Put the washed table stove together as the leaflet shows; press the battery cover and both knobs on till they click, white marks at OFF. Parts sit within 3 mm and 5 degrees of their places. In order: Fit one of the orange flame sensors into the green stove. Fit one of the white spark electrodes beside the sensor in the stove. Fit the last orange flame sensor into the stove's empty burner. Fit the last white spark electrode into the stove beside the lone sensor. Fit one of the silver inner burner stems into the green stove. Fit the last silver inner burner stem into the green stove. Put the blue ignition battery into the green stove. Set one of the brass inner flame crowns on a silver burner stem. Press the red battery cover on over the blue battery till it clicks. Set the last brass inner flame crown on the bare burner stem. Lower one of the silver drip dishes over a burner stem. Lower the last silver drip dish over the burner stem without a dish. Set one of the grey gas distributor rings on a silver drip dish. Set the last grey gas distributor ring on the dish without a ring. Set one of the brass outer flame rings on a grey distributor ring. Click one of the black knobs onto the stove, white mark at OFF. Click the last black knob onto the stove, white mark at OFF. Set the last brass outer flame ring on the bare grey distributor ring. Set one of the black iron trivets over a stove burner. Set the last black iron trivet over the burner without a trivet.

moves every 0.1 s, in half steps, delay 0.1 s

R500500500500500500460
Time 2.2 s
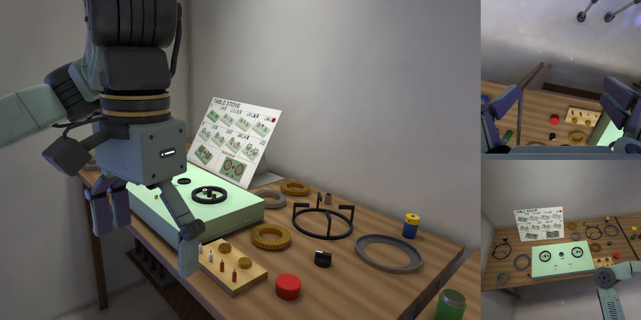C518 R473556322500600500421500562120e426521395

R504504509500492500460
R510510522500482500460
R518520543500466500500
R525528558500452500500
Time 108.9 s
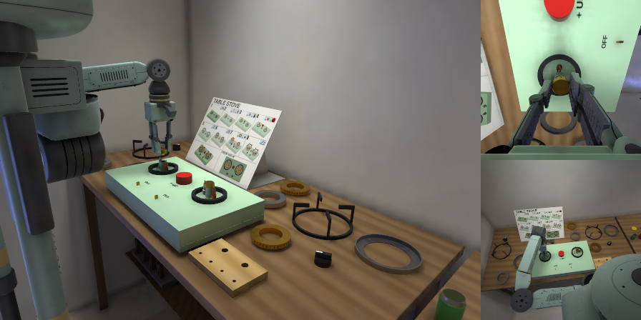C518 R436578501500600499423500436028e355531464

R494508513
R499506504
hold
hold
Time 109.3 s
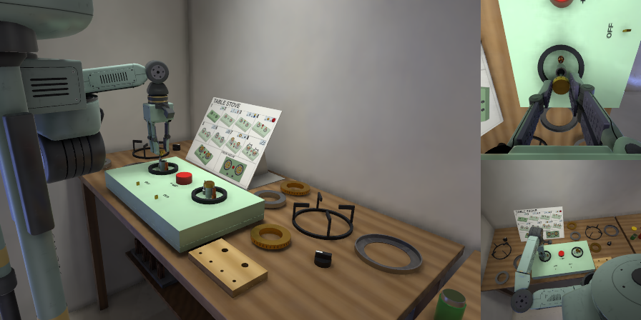C518 R434579504500600500423500436028e355532464

hold
R507504493
R512508488
R512510488
R507510493
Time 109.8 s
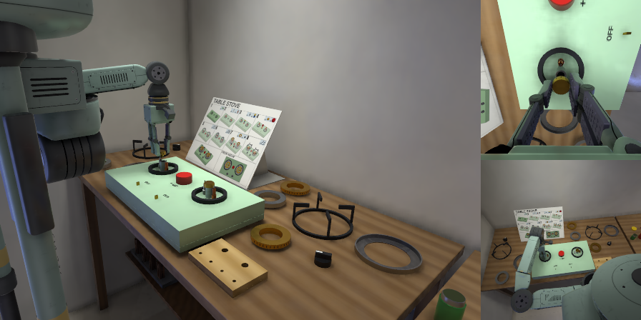C518 R436580502500600500423500436028e355532464

R503512495
R500512498
R500512500
R500512502
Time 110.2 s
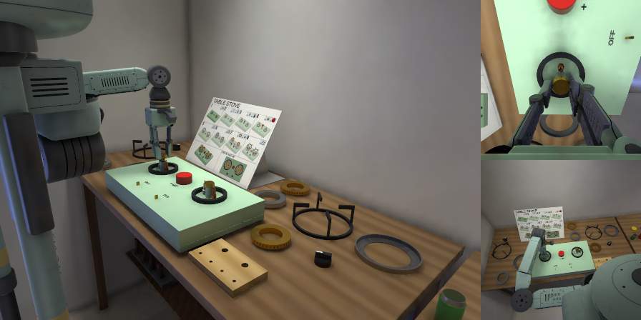C518 R437583501500600500423500436028e355533464

R500512502
R500510500
R500508500
R500504500
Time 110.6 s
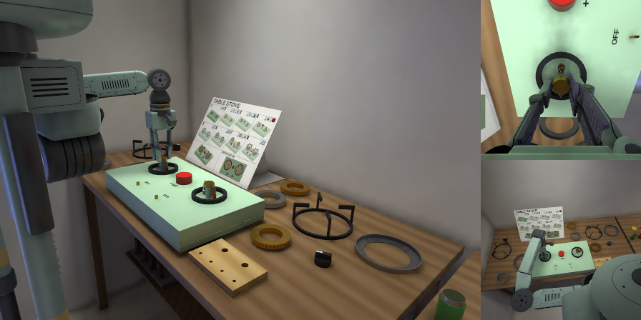C518 R437585502500600500423500436028e355535464

R500502500
hold
hold
R500500500500500500512
hold
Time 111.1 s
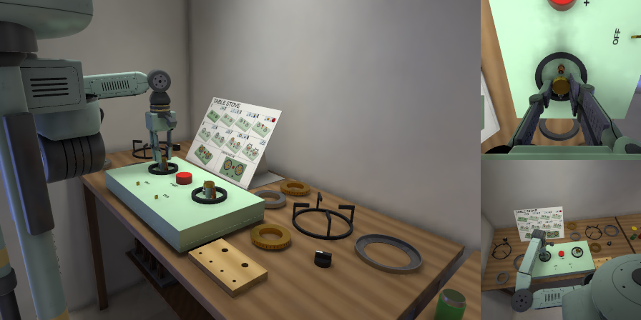C518 R437586502500600500423500436028e355535464

hold
hold
hold
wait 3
R500486500
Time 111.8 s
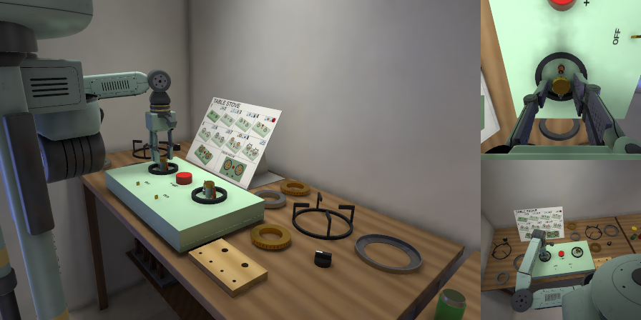C518 R437586502500600500423500436040e355535464

R494472503
R474468515
R451476530
R431486543
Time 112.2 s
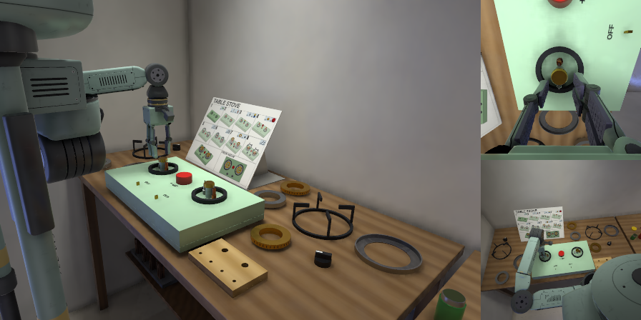C518 R432580505500600500423500436040e353533462

R418494552
R413502555
R413506555
R413512555
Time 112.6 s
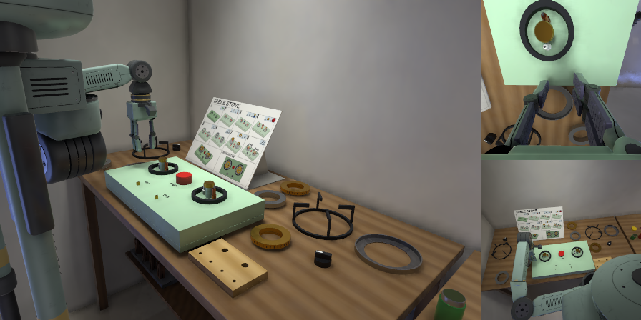C518 R416580514500600500423500436040e348535458

R414518553
R418534550
R425548546
R442566537
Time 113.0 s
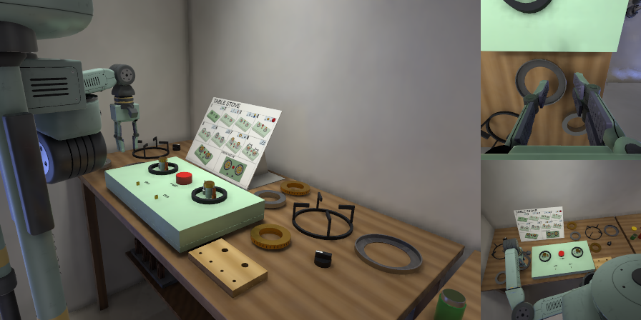C518 R399585525501600499423500436040e345538455

R458574526
R477570517
R489556508
R498534502
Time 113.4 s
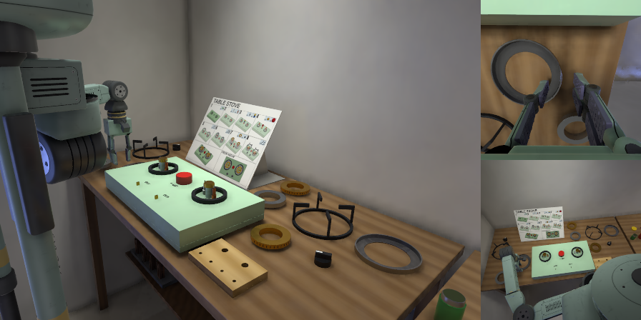C518 R391600530500600500423500436040e343547454

R500518500
R500506500
hold
hold
